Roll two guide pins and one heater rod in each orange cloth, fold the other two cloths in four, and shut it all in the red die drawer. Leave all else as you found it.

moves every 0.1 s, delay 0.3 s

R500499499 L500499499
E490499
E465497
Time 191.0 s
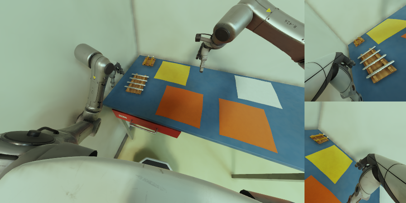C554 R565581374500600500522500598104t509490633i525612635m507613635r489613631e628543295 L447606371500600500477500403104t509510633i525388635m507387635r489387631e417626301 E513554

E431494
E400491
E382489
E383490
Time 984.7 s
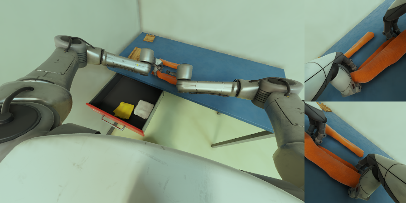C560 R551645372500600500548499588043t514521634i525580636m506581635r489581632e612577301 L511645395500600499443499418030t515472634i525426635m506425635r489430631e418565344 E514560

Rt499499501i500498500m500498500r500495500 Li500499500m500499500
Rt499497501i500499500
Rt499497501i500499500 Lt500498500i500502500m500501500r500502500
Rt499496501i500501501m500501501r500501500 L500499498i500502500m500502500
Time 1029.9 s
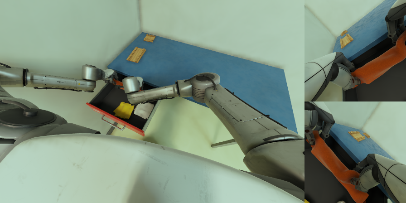C560 R474652361501600505514495599000t518547632i526563635m504563635r489556631e557584314 L430652377502600503464503407000t517459635i525443636m507443637r489448632e364555302 E514560

R500514498t507544470 L499514498t509447465e503514501
R500513498t507544470 L499513498t509447465e503513501
R501512499t507544470 L500512498t509447465e503512501
R501509499t507544470 L500509499t509447465
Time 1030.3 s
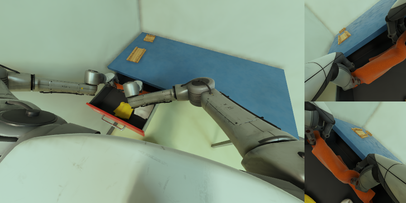C560 R473660361501600505514495599000t518547632i526563635m504563635r489556631e554589311 L429660376502600503464503407000t517459635i525443636m507443637r489448632e365561302 E514560

Rt507544470 L501503499t509447465
Rt507544470 Lt509447465
Rt507544470 Lt509447465
Rt507544470 Lt509447465
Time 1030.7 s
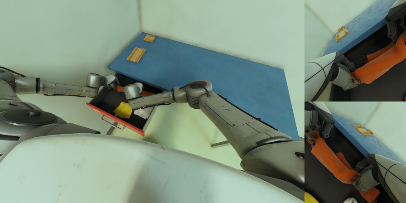C560 R473665361501600505514495599000t518547632i526563635m504563635r489556631e553591310 L429665376502600503464503407000t517459635i525443636m507443637r489448632e366565302 E514560

Rt507544470 Lt509447465
Rt507544470 Lt509447465
Rt507544470 L501498499t509447465
Rt507544470 Lt509447465
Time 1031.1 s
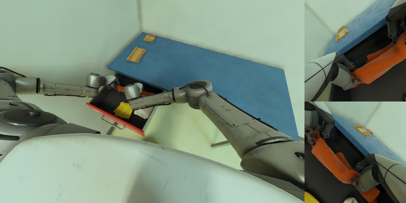C560 R473665361501600505514495599000t518547632i526563635m504563635r489556631e553592310 L429665376502600503464503407000t517459635i525443636m507443637r489448632e366565302 E514560

Rt507544470 Lt509447465
Rt507544470 L501498499t509447465
Rt507544470 Lt509447465
Rt507544470 Lt509447465
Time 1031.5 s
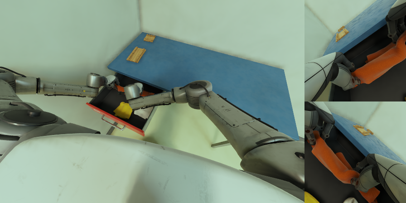C560 R473665361501600505514495599000t518547632i526563635m504563635r489556631e553592310 L429665376502600503464503407000t517459635i525443636m507443637r489448632e366565302 E514560

R501500499t507544470 L500500500t509447465
R500502499t507544470 L499502500t509447465
R498505499501500500500t507544470e492501498 L498505500t509447465
R497507499501501500500t507544470e490502497 L498507500500501500500t509447465
R497507498t507544470e491503497 L498507500t509447465
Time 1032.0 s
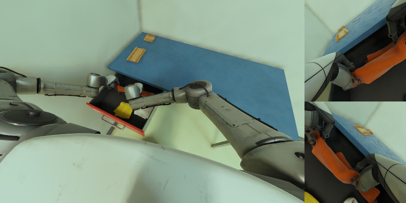C560 R473665361501600505514495599000t518547632i526563635m504563635r489556631e553592310 L429666377502600503464503407000t517459635i525443636m507443637r489448632e366566302 E514560

R499506498500501501500t507544470 L499505499t509447465
R499504497t507544470 L499504498t509447465
R499504496500501500500t507544470 L498503497t509447465
R498504495t507544470 L497503496t509447465
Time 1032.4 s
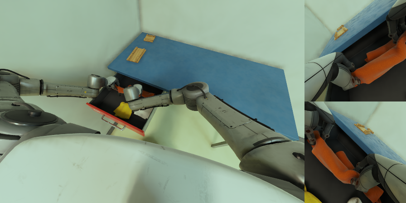C560 R471669361501600505515495599000t518547632i526563635m504564635r489556631e550593309 L428669377502600503463503407000t517459635i525443636m507443637r489448632e367568302 E514560

R497504495t507544470 L497503495t509447465
R498503495t507544470 L498504494t509447465
R499503495t507544470 L499503495t509447465
R500502496t507544470 L500503496t509447465
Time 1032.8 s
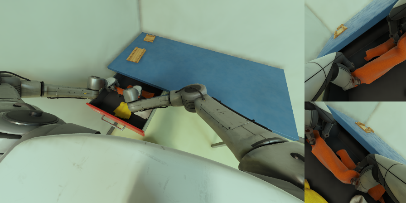C560 R470671360501600505517495598000t518547632i526563635m504564636r489556631e548595307 L426672376502600503463503407000t517459635i525443636m507443637r489448632e366570301 E514560

R499502497t507544470 L500503496t509447465
R499503497500501500500t507544470 L500503497t509447465
R500503497t507544470 L499502497t509447465
Rt507544470 L500501497t509447465
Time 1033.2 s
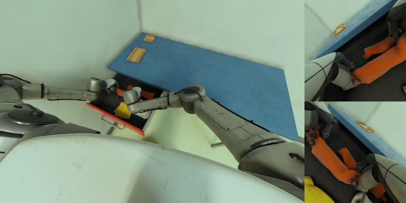C560 R470673358501600505517495598000t518547632i526563635m504564636r489556631e547596306 L426674375502600503463503407000t517459635i525443636m507443637r489448632e366572300 E514560

Rt507544470 L500500498t509447465
Rt507544470 Lt509447465
Rt507544470 Lt509447465
Rt507544470 Lt509447465
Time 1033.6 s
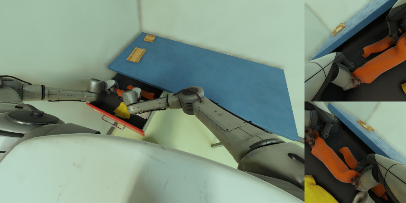C560 R469674358501600505518495598000t518547632i526563635m504564636r489556631e546597306 L426675374502600503463503407000t517459635i525443636m507443637r489448632e366573299 E514560

R501500499t506543471 Lt509447465i492532482
R500499498t504535480i495475489m502486494r500502500 Lt506456475i494525487m498514491r500498500
R500498498t501514495i497487496m502492497r500504500 L501497499t503475491i497513494m499508495r500497500
R500497498t498492501i499501499m502501499r500509500 L501496499t500497499i499499499m499498498r500492500
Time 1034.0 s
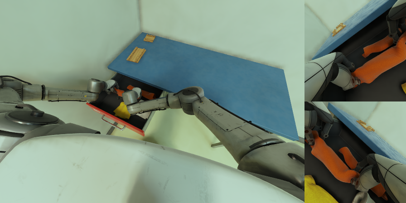C560 R469675358501600505518495598000t518547632i526563635m504564636r489556631e546597306 L425675374502600503463503407000t517459635i525443636m507443637r489448632e366573299 E514560

R501496498t499493502i498499499m501498499r500504500 L501496499i499500499m499501498r500496500
R501496498t498489502i500503499m500501499r500505500 Lt500501499i500498499m499498498r500494500
R500497498t498491502i500502500 L500497499t500499499i500500499m500500499r500498500
R500498497t498490500i500506500m500505500r500505500 Lt500502499i500497499m500496499r500495500
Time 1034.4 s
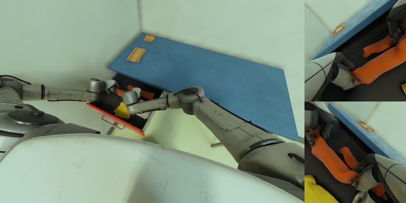C560 R469674357501600505518495598006t517541633i525563635m506563635r489563631e546597306 L426674374502600503463503407003t517459635i525440636m507440636r489442632e366572299 E514560

Ri500508500m500508500r500508500 Lt499505499i499493499m500493499r500493500
Rt499494499i500508500m500509500r500509500 L501498499t498510499i499489499m500490500r500490500
Rt500497500 Lt498511500i500488500m500490501r500489500
Li500493501m500492501r500492500
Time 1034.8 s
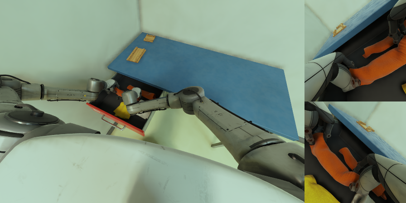C560 R469673357501600505518495598019t515531635i525567635m506566635r489567631e546597306 L425674374502600503463503407006t517461634i525438635m506439635r489439631e366572299 E514560

Lr500495500
Lm500498500
Rt500499500i500501500m500501500r500501500
Rt500497500i500503500m500503500r500503500 Lt499503500i500497500m500497500r500497500
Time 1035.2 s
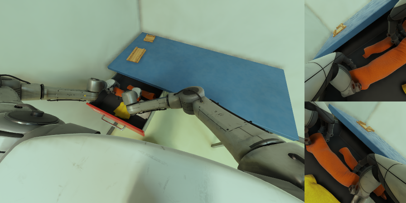C560 R469673357501600505518495598031t515527634i525574635m506574635r489575631e547597306 L425674374502600503463503407030t515472634i524426635m506426635r489426631e366572299 E514560

R500498498 Lr500497500
hold
hold
Rt499496500i500504500m500504500r500504500 Lt499504500i500496500m500496500r500496500
R501499498t500499500i500501500m500501500r500501500 L501498498t500502500i500499500m500499500r500499500
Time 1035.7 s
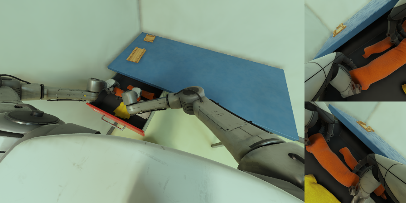C560 R469673357501600505518495598036t514525634i525577635m506576635r489577631e547597306 L425674374502600503463503407035t514475634i524424635m506423635r489423632e366572299 E514560

Rt499496500i500504500m500504500r500504500 Lt499504500i500496500m500496500r500496500
R501498498t499495500i500504500m500505500r500504500 L500498499t499505500i500496500m500495500r500495500
R500498498
Ri500503500
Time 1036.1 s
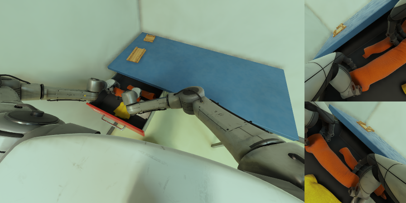C560 R469673357501600505518495598040t514523634i525579635m506579635r489580631e547597306 L426673374502600503463503407040t514477634i524421636m506421635r489421632e366572299 E514560

Rr500501500
hold
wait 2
R501495499r500501500 L501495499i500499500
R501491499i500501500 L501491499t500501500
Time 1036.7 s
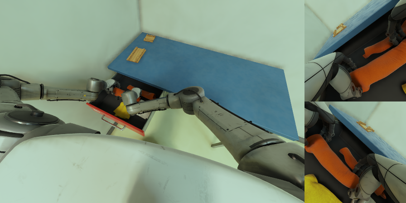C560 R469673356501600505518495598050t513518634i525584635m506584635r489584631e547597306 L425673374502600503463503407049t513482634i524417636m506416635r489416632e365572299 E514560

R501489499e501493505 L501489499
R501488498 L500488499
R501487499 L500488499
R501486499 L501487498
R501486499 L501487498
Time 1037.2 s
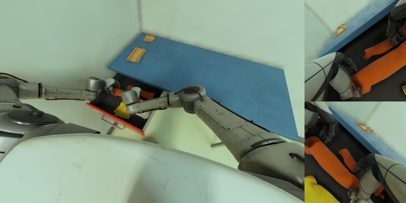C560 R469670356501600505518495598050t513518634i525584635m506584635r489585631e547595307 L426671374502600503463503407050t513483634i525416636m506416635r489416632e365569299 E514560

R502485498 L502486499
R503484498 L502485499
R503483498 L502484498500501500500
R504483496e505491505 L502483497
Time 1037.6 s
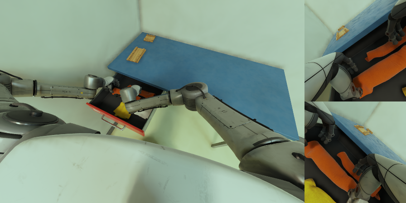C560 R469665356501600505518495598051t513518634i525585635m506584635r489585631e549593309 L426666374502600503463503407051t513483634i525416636m506416635r489416632e364565299 E514560

R506483494e507490506 L502481496500501500500
R509482493 L502481495500501500500
R510482492 L503480494500502500500
R512481491500500500500 L504479494500502500500
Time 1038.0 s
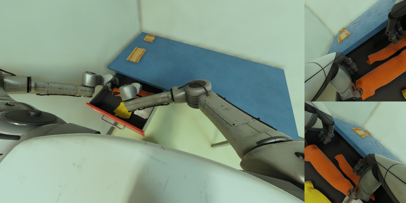C560 R470658356501600505518495598051t513518634i525585635m506584635r489585631e552590311 L426659374502600503462503407051t513483634i525416636m506416635r489416632e363560299 E514560

R512482490 L504480493e498482499
R508488493 L503487495500501500500
hold
hold
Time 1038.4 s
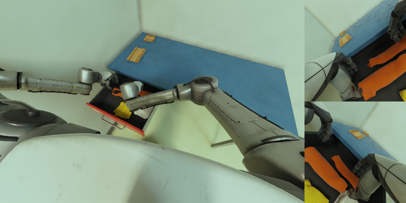C560 R474650353501600505518495598051t513518634i525585635m506584635r489585631e557587313 L427651372502600503460504408051t513483634i525416636m506416635r489416632e361553298 E514560

hold
hold
hold
L501498498
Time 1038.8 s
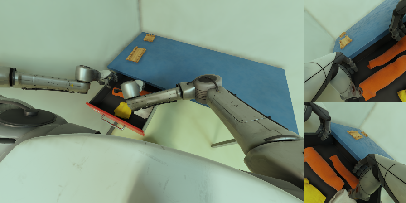C560 R476647351501600505518495598051t513518634i525585635m506584635r489585631e559586313 L428647371502600503460504409051t513483634i525416636m506416635r489416632e361549298 E514560

L501498498
R501499499 L501499498
hold
L501499499
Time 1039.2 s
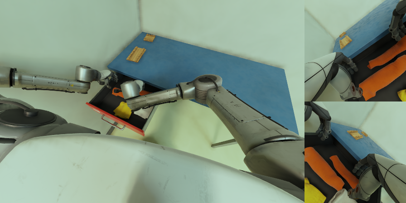C560 R476647351501600505518495598051t513518634i525585635m506584635r489585631e559586313 L428647371502600503459503409051t513483634i525416636m506416635r489416632e361549298 E514560

hold
R506492498e505494501 L501492493502500499500t500498500i500501500m500501500r500501500
R514479497e513487504 L501480482505501498500t500493499i500504499m500502499
R520469496i500499500e520484506 L501474473508501497500t500497500i500503500m500503500r500502500
R523468496e523486505 L501476469509501496500t500491499i500505499m500503499r500502500
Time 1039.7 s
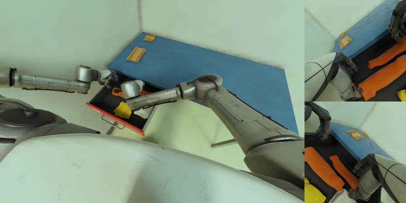C560 R476647351501600505517495598051t513518634i525585635m506584635r489585631e559586313 L428647371502600503460504409051t513483634i525416636m506416635r489416632e361549298 E514560

R525472497e524487504 L501482469508501495500t500501501i500500501m500500501
R526477498e525488502 L501490468508501495500t500498500i500502500m500501500r500502500
R528480499501500499500e526488501 L500496467509501495500t500493499i500505500m500503500r500502500
R530482499502499499500 L500498465509501495500t500501500i500501500m500501500
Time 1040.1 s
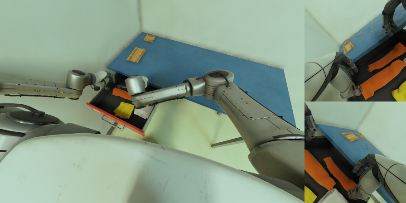C560 R485636350501600506517494598050t513518634i525584635m506584635r489585631e568582315 L428638361507599515459516410040t514476633i524421635m506419635r489418632e357545289 E514560

R532483500502499500500 L500499462509501495500t500496500i500503500m500501500r500502500
R534484501502499500500 L500499461509501495500t499504501i500498500m500501500
R536486502502499499500e533488494 L501500460509501495500m500502500r500502500
R537488503e533487493 L501501461509501495500
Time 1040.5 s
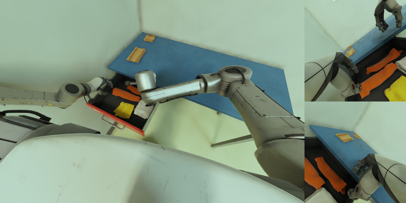C560 R497627350501600507516492598050t513518634i525584635m506584635r489585631e580576315 L428636347513595527460530414036t515474633i525423635m506420635r489420632e353542279 E514560

R537488503502500499500e535489490 L500501461509501495500t500501500i501500500
R538489502e534489488 L500501461509501496500i500501500
R538491501502499500500e534488486 L500503460508500496500m500501500
R537493501502499500500 L500507459508500495500
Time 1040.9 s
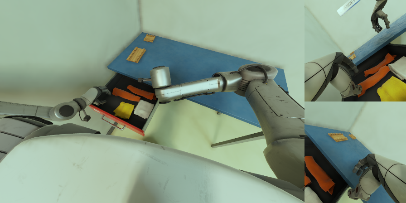C560 R512622352501599510515490598050t513518634i525584635m506584635r489585631e594572313 L428636332520589540461545419038t514476634i525422635m506422635r489422632e352541273 E514560

R537494500502499499500 L499510459508500495500
R537495499502499499500 L499513460509500496500
R536496498502499500500e531491479 L500514462509500496500t500498500r500501500
R537496498e530489478 L500515467508500496500t500493499i500503500m500501500
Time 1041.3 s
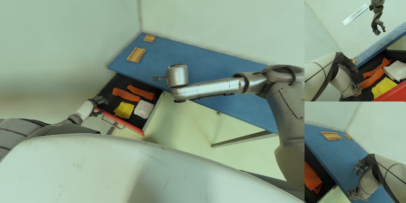C560 R529618353502599514514486598050t513518634i525584635m506584635r489585631e613567305 L428638314526581552465558427037t514476634i525423635m506423635r489422632e349548264 E514560

R537496497502500500500e529491476 L500516473507501496500t500498500i500501500m500501500
R537497497e528492474 L501516480506501497500t500501500e503526489
R537498497501499499500e526491474 L501517484505500498500i500499500
R538498497502499499500e527491471 L501518487504500498500m500499500
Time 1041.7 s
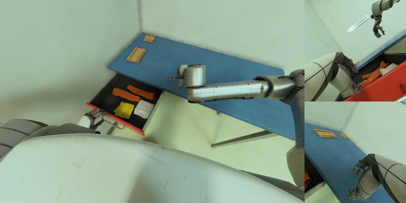C560 R543617353502599516513484598050t513518634i525584635m506584635r489585631e623564298 L428643302530573561468568434033t515473634i525424635m506423635r489423632e349558257 E514560

R538498496502499500500e526490469 L501519488503500498500
R538498494 L502521489503500499500
R537498494502499500500 L502522492503500499500
R538498494 L501523495503500499500
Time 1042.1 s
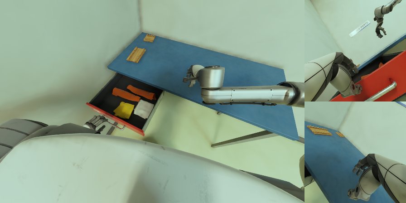C560 R559616353502598519512481598050t513518634i525584635m506584635r489585631e635560286 L428651296533567566471574440036t514475634i525424635m506423635r489423632e350568252 E514560

R530499495 L500519497502500499500
R515499497501500500500 L500509498
hold
hold
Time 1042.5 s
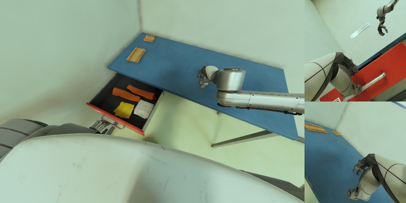C560 R575615351502598520510480597050t513518634i525584635m506584635r489585631e647555269 L428661293535563570473578444036t514475634i525424635m506423635r489423632e354581248 E514560

hold
hold
hold
L499500499
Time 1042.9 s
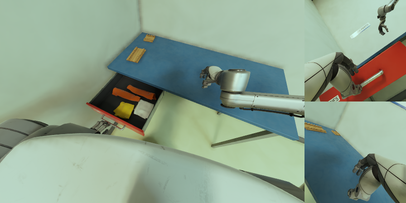C560 R576615351502598521510479597050t513518634i525584635m506584635r489585631e647555268 L428662293535563570473578443036t514475634i525424635m506423635r489423632e354581247 E514560

hold
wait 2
L504504505t500498500r500501500
L507510511t500493499i500503500m500502500
L507512514t500499500i501500500m500500501r500501500
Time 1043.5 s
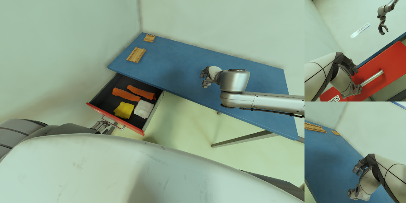C560 R576615351502598521510479597050t513518634i525584635m506584635r489585631e647555268 L428662293535563570473578443036t514475634i525424635m506423635r489423632e354581248 E514560

L506510512t500493499i500504500m500502500r500501500
L506508510t500502500i500501500r500501500
L506507509r500501500
L504507507m500501500r500501500
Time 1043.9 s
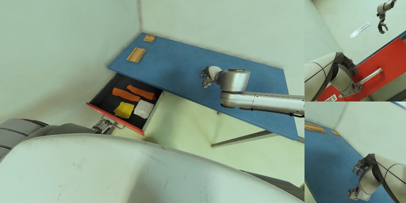C560 R576615351502598521510479597050t513518634i525584635m506584635r489585631e647555268 L430665297535563570473578444031t515471634i525425635m506424635r489424632e356585249 E514560

L504506506t500501500m500501500r500501500
L504505505t500496500i500502500
L503503504t500500501i500500501m500501500
L501502503t500497500i500502500m500500501
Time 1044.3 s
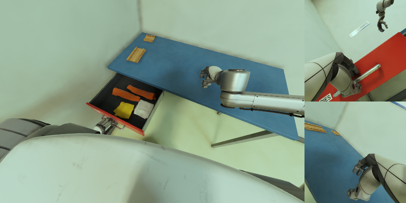C560 R576615351502598521510479597050t513518634i525584635m506584635r489585631e647555268 L432669301535563570473578443031t515473634i525426635m506425635r489425631e357589250 E514560

L501501502t500502500i500499500m500498501
Lt500501500
R500500500 Lt500499500i500502500m500500501r500502500
Lt501496500i500505500m500504500r500505500
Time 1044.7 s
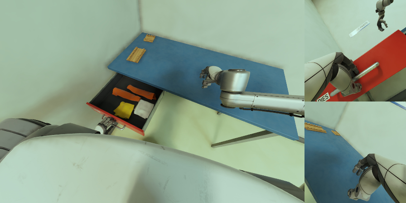C560 R576615351502598521510479597050t513518634i525584635m506584635r489585631e647555268 L433671303535562570473578444028t515472634i525427636m506428635r489425631e358591251 E514560

Lr500505500
Lt501496500i500505500m500504500r500505500
Li500505500m500504501r500505500
Lt500497501i500505500m500504501r500505500
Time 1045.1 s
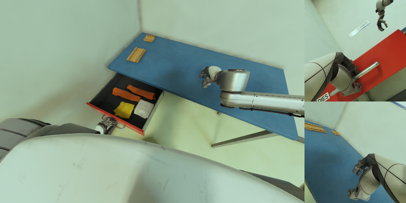C560 R576615351502598521510479597050t513518634i525584635m506584635r489585631e647555268 L433671303535563570473578444023t515469634i525430636m506431635r489428631e358591251 E514560

Lt500497500i500506500m500505500r500505500
Lt501496500i500506500m500506500r500505500
Lt501495500i500506500m500506500r500505500
Li500506500m500505500r500506500
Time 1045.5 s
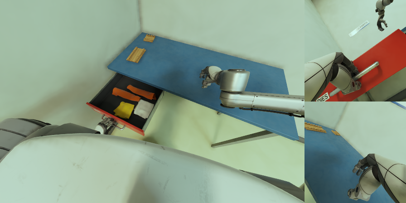C560 R576615351502598521510479597050t513518634i525584635m506584635r489585631e647555268 L433671303535563570473578443014t516466634i525436636m506436636r489435632e358591251 E514560

Lt501496500i500505499m500505499r500506500
Lt500499499i500502499m500501499r500505500
Lt501491497i499504498m500502499r500506500
Lt502480492i498509496m500504498
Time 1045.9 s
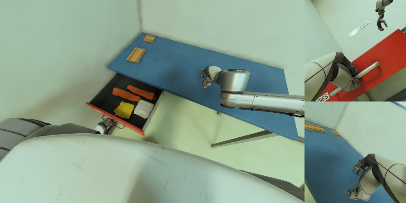C560 R576615351502598521510479597050t513518634i525584635m506584635r489585631e647555268 L433671303535563570473578443002t517461635i525444636m506443635r489442632e358591251 E514560

Lt504469486i496515493m500508496
Lt504468485i497515493m500507496
Lt503470485i498515492r500502499
L501497500t503470485
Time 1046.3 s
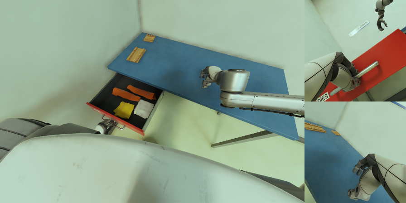C560 R576615351502598521510479597050t513518634i525584635m506584635r489585631e647555268 L433671303535563569473578443000t517458633i524447634m506447634r489447632e358591251 E514560

L502497503t504469485i501516492m499505498
L504497506t503470485i497515493r500505497
L506497509t503469485
L507497510t504469485r500503498
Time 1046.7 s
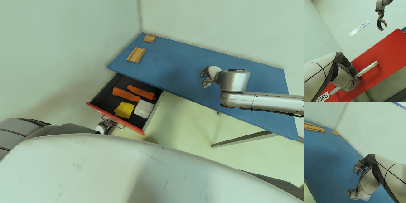C560 R576615351502598521510479597050t513518634i525584635m506584635r489585631e647555268 L433672304535563570473578443000t517457633i524448634m507449632r489448631e359591251 E514560

L506497510t504469485i496515492r500501500
L506497509t504468485m500504498
L506497509t504469485i496515492
L506497509t504469485
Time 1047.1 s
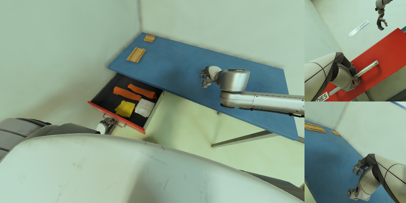C560 R576615351502598521510479597050t513518634i525584635m506584635r489585631e647555268 L435672307535563570472578444000t517457633i524448634m506450632r489451630e359592252 E514560

L506497510t504469485r500502499
L506497510t504469485
L506497509t504469485i496516492
L506497509t504469485
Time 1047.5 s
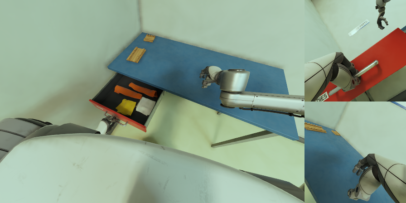C560 R576615351502598521510479597050t513518634i525584635m506584635r489585631e647555268 L437672311535563570473578444000t517457633i524448634m506451632r489451630e360594254 E514560

L506497510t504469485
L505497509t504469485
L504497506t504469485
Lt504469485
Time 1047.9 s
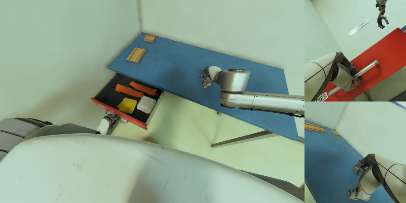C560 R576615351502598521510479597050t513518634i525584635m506584635r489585631e647555268 L439672315535563570473578444000t517457633i525449634m506451632r489452629e361595255 E514560

Lt504469485
Lt504469485
L502497501t504469485
L504497506t504469485
L506497511t504469485
L508497514t504469485i495516492r500501500
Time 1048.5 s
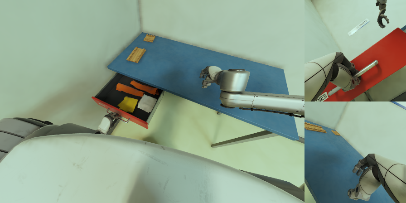C560 R576615351502598521510479597050t513518634i525584635m506584635r489585631e647555268 L440672317535563570473578444000t518456633i525449634m506451632r489452629e361596256 E514560

L509497515t504469485
L508497515t504469485i495517491
L508497516t504469485
L509497517t504469485
